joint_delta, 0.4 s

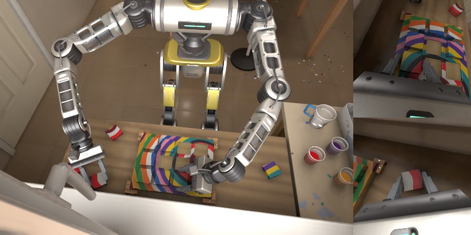R joints 66 58 -83 80 -93 31 -11, 603 -306 823, 62 33 -71, 47 -88 0, 49. L joints 75 13 -86 45 -57 62 -76, 580 -8 836, -2 -71 -71, -100 3 0, 60. Torso joints 362. Base. Camera 842 13 1643, -54 -6 -84, -10 100 -2

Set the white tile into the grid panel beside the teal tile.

R511506499521479509530490 L510513498525496495521500 B500500500
